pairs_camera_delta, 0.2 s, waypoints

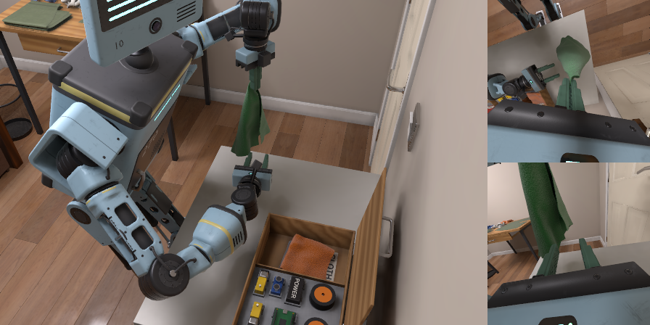R 44 -14 1392, 20 -62 76, 98 12 -16, 40. L 34 -227 1316, 1 76 65, 72 -45 52, 2. Base. Camera 1096, -2 -73 -69

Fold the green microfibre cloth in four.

L: position x=+0 y=+0 z=+0 grip=-1 | base forward=+0 left=+0 turn_left=+0.0
